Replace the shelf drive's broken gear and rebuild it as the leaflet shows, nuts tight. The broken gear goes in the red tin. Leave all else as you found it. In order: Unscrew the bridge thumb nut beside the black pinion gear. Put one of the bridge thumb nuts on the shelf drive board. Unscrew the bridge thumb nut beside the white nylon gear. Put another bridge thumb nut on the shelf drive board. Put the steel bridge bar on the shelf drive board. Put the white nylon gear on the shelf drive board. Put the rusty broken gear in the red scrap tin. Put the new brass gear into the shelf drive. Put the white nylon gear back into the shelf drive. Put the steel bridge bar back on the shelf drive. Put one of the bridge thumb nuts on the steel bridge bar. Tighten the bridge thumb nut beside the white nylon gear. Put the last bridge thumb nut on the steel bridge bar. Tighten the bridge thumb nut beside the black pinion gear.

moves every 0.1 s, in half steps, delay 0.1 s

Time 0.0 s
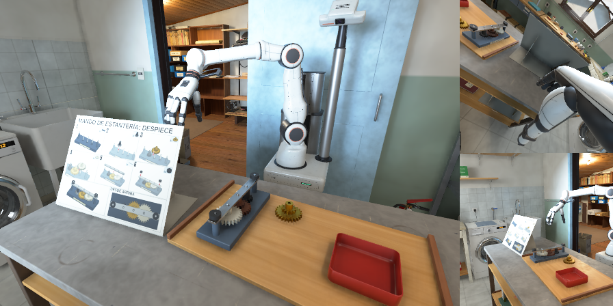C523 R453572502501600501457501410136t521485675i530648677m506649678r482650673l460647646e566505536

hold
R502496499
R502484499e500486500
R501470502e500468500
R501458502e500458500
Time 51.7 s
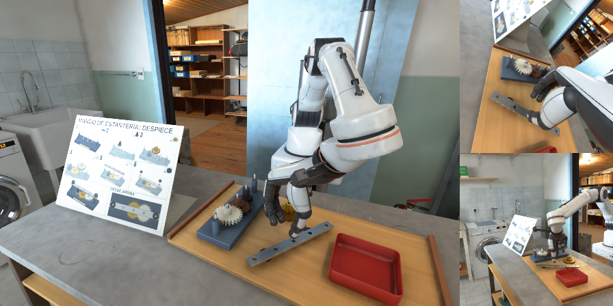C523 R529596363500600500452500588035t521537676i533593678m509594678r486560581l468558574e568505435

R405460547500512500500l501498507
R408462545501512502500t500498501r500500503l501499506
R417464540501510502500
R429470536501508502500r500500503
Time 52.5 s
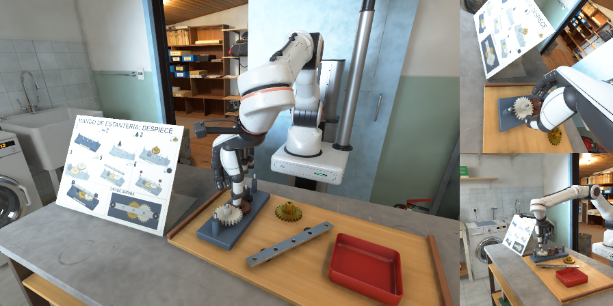C523 R496582379500600500465500594061t521525677i533607678m509607678r486558592l470555584e554501443

R498512504
hold
hold
hold
hold
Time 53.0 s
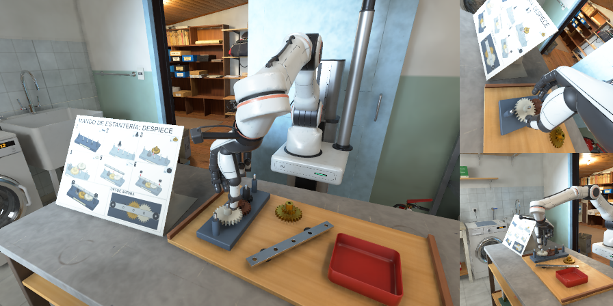C523 R495585379500600500465500594061t521525677i533607678m509607678r486557593l470555584e554502443

R502510499t500507500i500495501m500494500
R503522498t500512500i500490501m500489500
R502532499t500513500i500488500m500488500
R500534500t500512500i500487500m500488500
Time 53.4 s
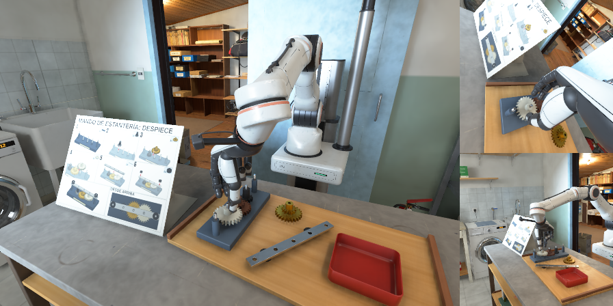C523 R495587379500600500465500594049t521532677i533602679m509602678r486557593l470555584e554503442

R501530502t500511500i500486500m500488500
R500518503t500511500i500487500m500488500
R500506503t500510499i500493499m500494499
Rt500505499i500495499m500495499
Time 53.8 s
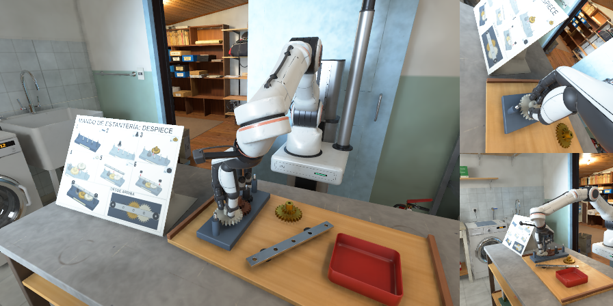C523 R495594379500600500465500594015t521548677i534584679m509584678r486557594l470555584e553504441

Rt501506498i499495499r500500499
Rt501512495i498492497m500494497r500500496l500501497
Rt502520493i498489496m500491496l501500496
Rr500500496l501501496
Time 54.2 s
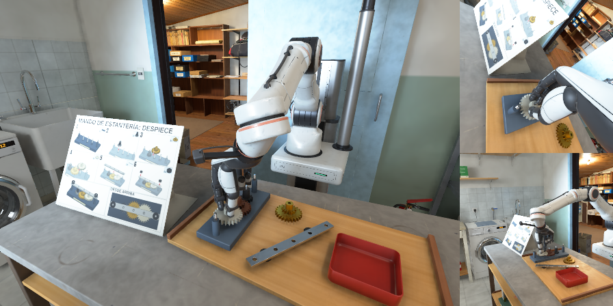C523 R495594379500600500465500594012t521549676i534582678m509583678r486558591l470556582e553504441

R501498502m499491496r500500496l501501496
Rt502519494m499490496r500500496
Rt502520494i497490497r500501496l500501497
R503498500i497489496r500501496l500501497
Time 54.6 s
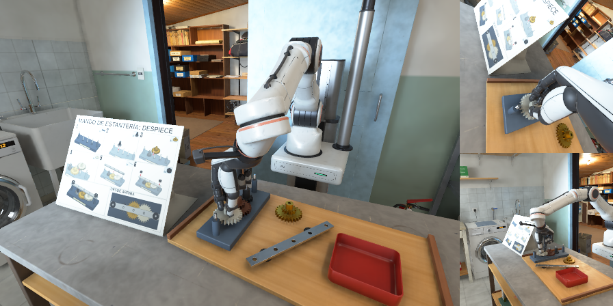C523 R495594379500600500465500594010t522550676i534581678m508583678r486557586l470557578e553504441

Rt502520493m500490495r499501496l500501497
Rr499501496l500501497
Rl500501497
Rr500502498l500501498
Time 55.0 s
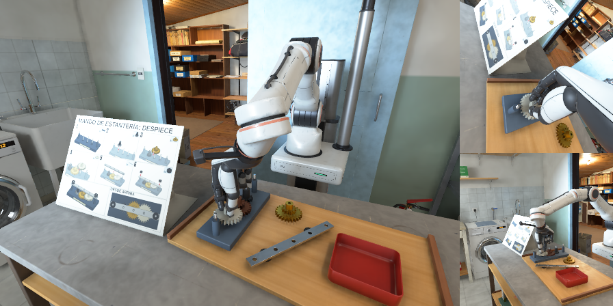C523 R496594378500600500465500594010t522551676i534581678m508583678r486559582l469558574e553504441

R502494503
R502486503
R501476502
R501468502
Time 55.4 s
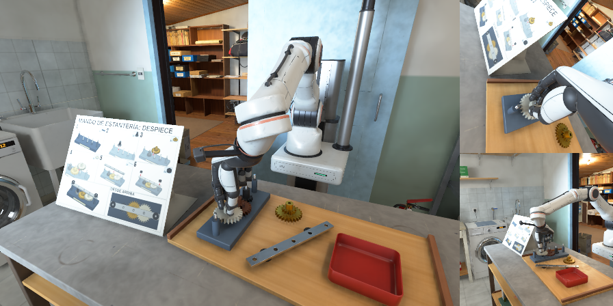C523 R496592378500600500465500594010t522551676i534582678m509583678r486560580l469559572e553504441

R501466502
R501462502
R501464502
R501472502
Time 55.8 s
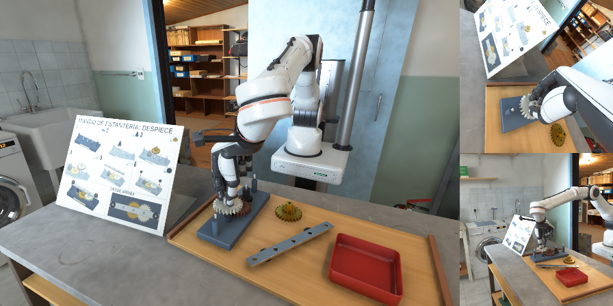C523 R496585378500600500465500594010t523551676i534582678m509583677r486560580l469559572e554503442

R500484503
Rt500519494r499501499
hold
hold
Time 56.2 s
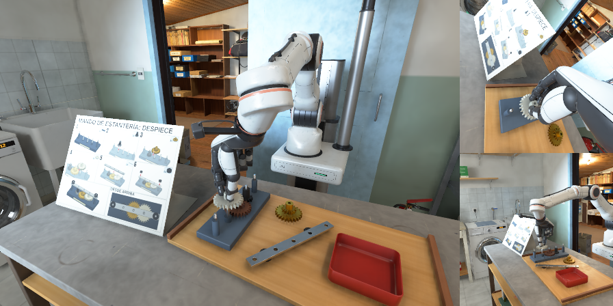C523 R496582378500600500465500594010t522551676i534582678m508582677r486561580l469559572e554502443

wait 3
R500498503
hold
hold
R501484502
R506472501500502500500
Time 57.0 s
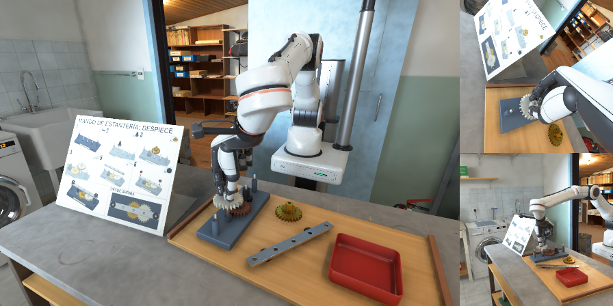C523 R496582379500600500465500594010t522551676i534582678m508582677r485561579l469559572e554502443

R520472500500506500500t499519493m500491496
R534486498500510500500
R549508494500512500500
R562526495502516499500t498513496i499491497m500494498
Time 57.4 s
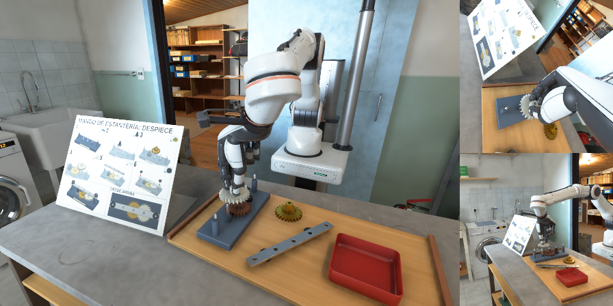C523 R501578378499600500470500595010t522551676i534582678m509582677r485561579l469559572e555501443

R575538492502520499500t498512496
R577542491499520498500t499513496i498491497m500493497
R568544492499518498500t500516495i497491497m500491496
R553544496500514497500t500519494i497490497m499490496
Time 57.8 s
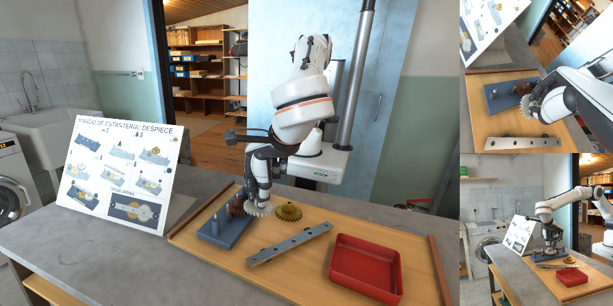C523 R517587375499600500484500599011t521550676i534581678m509583678r485561579l469559572e559503440

R533550497500508497500t500520493i498489496
R516552500499504498500
R504546502
R500534503
